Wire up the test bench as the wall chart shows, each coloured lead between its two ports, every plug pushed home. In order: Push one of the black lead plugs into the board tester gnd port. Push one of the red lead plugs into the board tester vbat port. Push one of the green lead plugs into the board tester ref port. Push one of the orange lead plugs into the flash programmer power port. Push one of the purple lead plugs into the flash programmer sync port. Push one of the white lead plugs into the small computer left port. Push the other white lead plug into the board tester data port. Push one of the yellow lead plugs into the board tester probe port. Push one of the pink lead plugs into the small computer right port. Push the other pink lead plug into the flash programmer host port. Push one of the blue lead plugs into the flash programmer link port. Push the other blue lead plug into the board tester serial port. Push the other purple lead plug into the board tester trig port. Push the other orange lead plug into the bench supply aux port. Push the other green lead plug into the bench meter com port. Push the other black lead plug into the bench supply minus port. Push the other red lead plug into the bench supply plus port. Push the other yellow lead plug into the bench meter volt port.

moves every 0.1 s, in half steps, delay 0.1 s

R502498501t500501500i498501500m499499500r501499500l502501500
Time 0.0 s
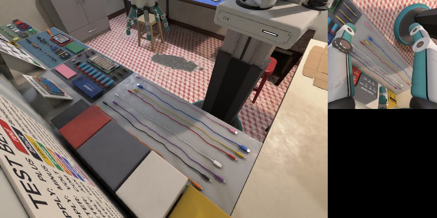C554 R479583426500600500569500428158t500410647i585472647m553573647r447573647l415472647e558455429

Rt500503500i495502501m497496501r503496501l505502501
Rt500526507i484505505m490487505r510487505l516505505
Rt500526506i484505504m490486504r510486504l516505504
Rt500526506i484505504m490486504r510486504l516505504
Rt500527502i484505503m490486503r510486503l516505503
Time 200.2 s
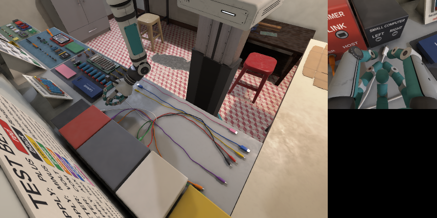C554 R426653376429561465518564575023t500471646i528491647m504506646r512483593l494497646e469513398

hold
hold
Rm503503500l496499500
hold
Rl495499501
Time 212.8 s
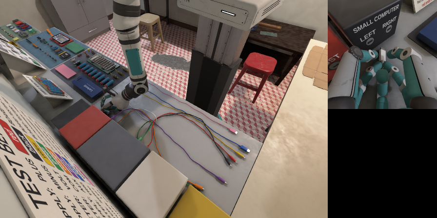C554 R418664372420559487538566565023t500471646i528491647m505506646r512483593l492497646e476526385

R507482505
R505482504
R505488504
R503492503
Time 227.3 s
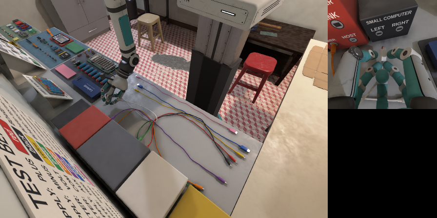C554 R422657380451566443506568573023t500471646i528491647m506507647r512483593l491497646e463514417

R479498480502482501500
R486498485500488500500
R491498490500492500500
hold
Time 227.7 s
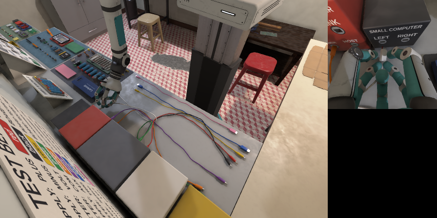C554 R418657375460567438497567574023t500471646i528491647m506507647r512483593l491497646e463515418

R501498498500498500500
hold
R502498501
hold
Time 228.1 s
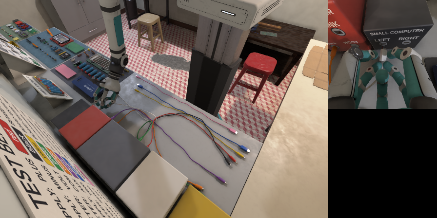C554 R417657374461567437495567574023t500471646i528491647m506507647r512483593l491497646e463515418

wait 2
R504498501497504497500
R503498503491508495500
R504498506486512493500
R506498506482514490500
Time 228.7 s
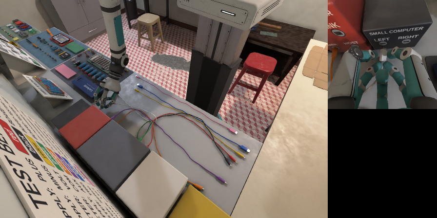C554 R417657374460566436499569573023t500471646i528491647m506507647r512483593l491497646e462515418

R504498506484514490500
R503498503487510494500
hold
hold
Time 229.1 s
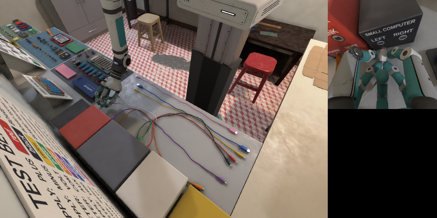C554 R418657375459562433510576564023t500471646i528491647m506507647r512483593l491497646e462518420

hold
hold
Rm496497497l499499500
hold
hold
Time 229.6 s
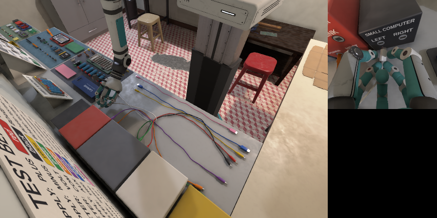C554 R418657375459561433510577564023t500471646i528491647m506507647r512483593l491497646e462518420

hold
hold
hold
hold
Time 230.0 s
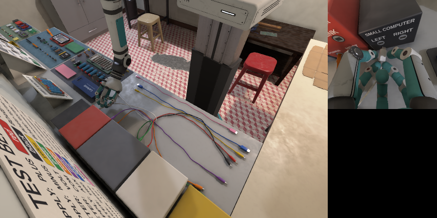C554 R418657375459561433510576564022t500471646i528491647m504505645r512483593l489496647e462518420

hold
hold
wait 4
Rm497497497l499500499
hold
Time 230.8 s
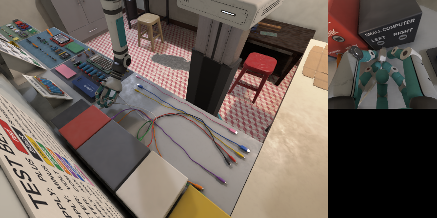C554 R418657375459561433510576564022t500471646i528491647m504505645r512483593l489496647e462518420

hold
Rm497495497l500501500
Rl501501500
Rm499498499
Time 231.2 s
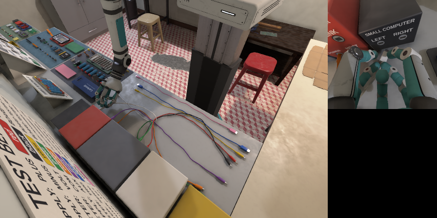C554 R418657375459561433510576564020t500471646i528491647m502503643r512483593l487495647e462518420

hold
Rm500501500
hold
hold
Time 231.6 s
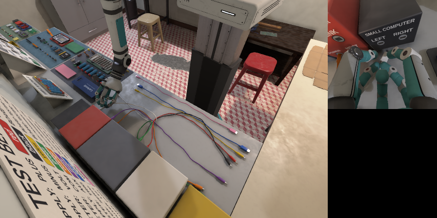C554 R418657375459561433510576564019t500471646i528491647m502502642r512483593l487496647e462518420

hold
hold
hold
Rm503505502l499500499
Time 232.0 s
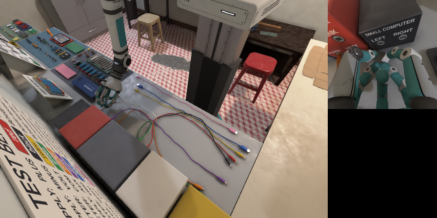C554 R418657375459561433510576564019t500471646i528491647m502502642r512483593l488496647e462518420

hold
Rm504505502
Rm504505502
Rm504505502
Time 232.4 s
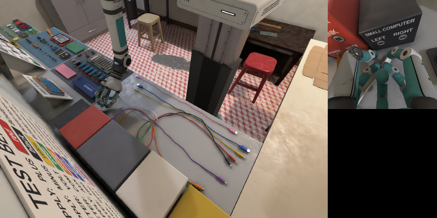C554 R418657375459561433510576564023t500471646i528491647m505507644r512483593l487496646e462518420

Rm503504502
hold
hold
hold
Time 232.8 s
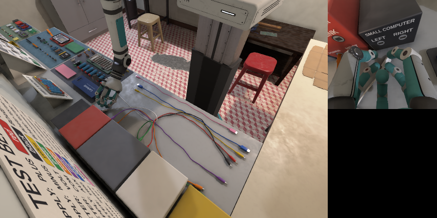C554 R418657375459561433510576564027t500471646i528491647m508511646r512483593l487496646e462518420

R506496500501504503500
R510492501503508503500
R518490502506514506500
R522486503509520510500
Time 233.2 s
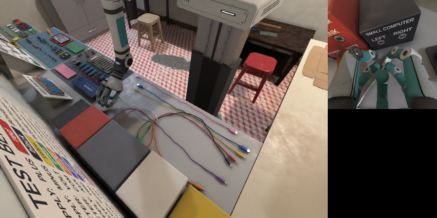C554 R419656376455562436512576564027t500471646i528491647m508511646r512483593l487496646e462517419

R526486505513524511500
R528486505516524510500
R528484505518526510500
R526484505518526510500
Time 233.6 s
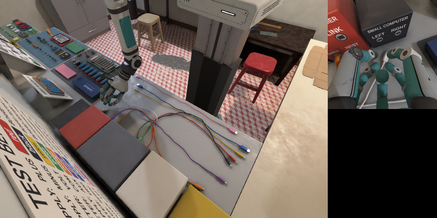C554 R424653377441564451518570569027t500471646i528491647m508511646r512483593l487496646e464512411

R526486505516524508500
R524488504514522507500
R518490504511518506500
R512492502507512505500
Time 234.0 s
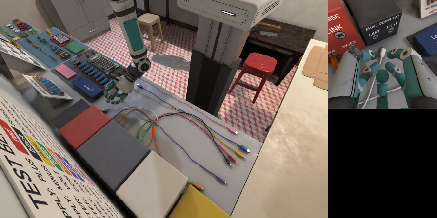C554 R428651379430564469526563573027t500471646i528491647m508511646r512483593l487496646e469509398

hold
hold
hold
hold
Rm499498500l502500500
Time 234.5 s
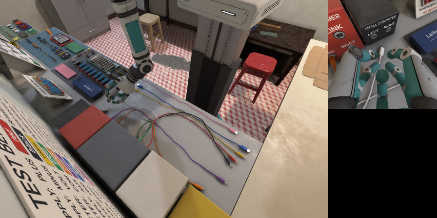C554 R429650379428564473528562573026t500471646i528491647m508511647r512483593l487496646e471508394

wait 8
Rm502504500l496499500
hold
Rl496499500
Rm503503500l496499500
Rm502502500
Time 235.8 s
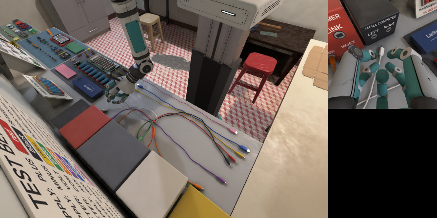C554 R429650379428564473528562573028t500471646i528491647m509513646r512483593l485495646e471508394

hold
hold
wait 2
R491506497500504500500
R480514491500510500500
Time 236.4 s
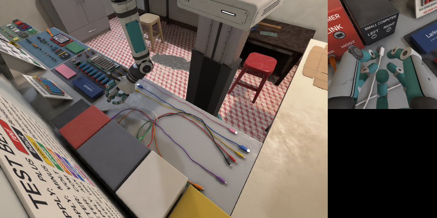C554 R429650379428564473528562573030t500471646i528491647m511515646r512483593l483494646e471508394

R467522484499514502500
R458528481499518504500
R456530480499518504500
R462530482499516502500
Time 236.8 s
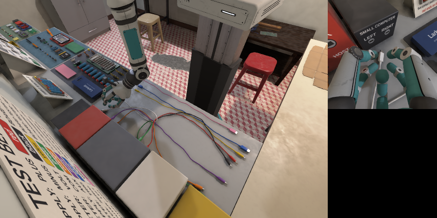C554 R422655376425563480534563570030t500471646i528491647m511515646r512483593l483494646e472514391

R476528490499510502500
R489524496501506503500
R497518501
R498512506500500500500
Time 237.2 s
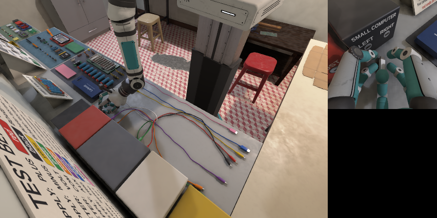C554 R416661373423562486539564567030t500471646i528491647m511515646r512483593l483494646e474521388

R499502510
R500496513
R500494513
R498494512
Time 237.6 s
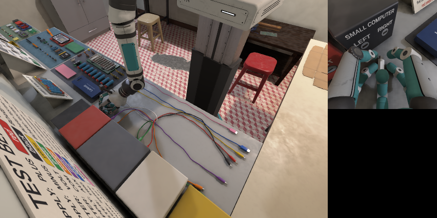C554 R416663375423562486539564567030t500471646i528491647m511515646r512483593l482494646e473523389

R498494512
R499494515
R499492515
R502490513
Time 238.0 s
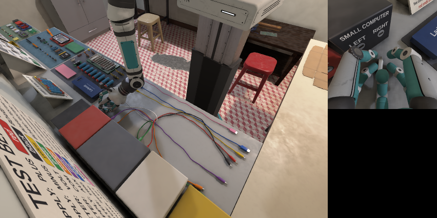C554 R415662377423562486539564567030t500471646i528491647m511515646r512483593l482494646e472522391

R506484508
R511480506
R521484501
R529492495
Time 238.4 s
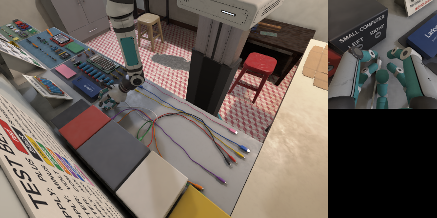C554 R416659379423562486539564567030t500471646i528491647m511515646r512483593l482494646e472519391

R530498493
R521500495
R511500498
hold
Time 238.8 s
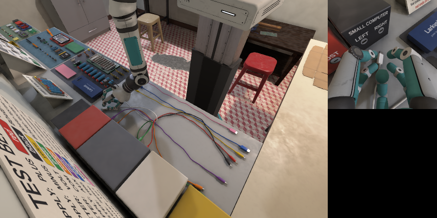C554 R421658378423562486539564567030t500471646i528491647m511515646r512483593l482494646e473518388

hold
R501498503
Rm497497500l504501500
hold
Rm498497500
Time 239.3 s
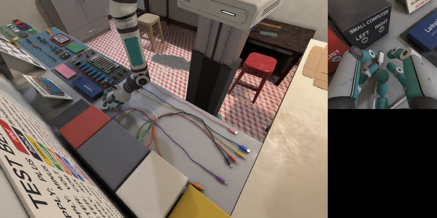C554 R422658377423562486539564567029t500471646i528491647m510514647r512483593l484495646e473518388

Rm498496500l504501500
Rm499498500l504501500
Rm499498500l502501500
hold
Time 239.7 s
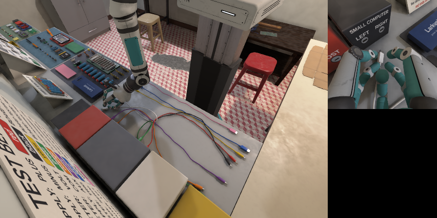C554 R422658377423562486539564567026t500471646i528491647m508510647r512483593l488496646e473518388

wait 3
R503496503500504500500
R506494506500510500500
R509490510500516500500
R512488513500522500500
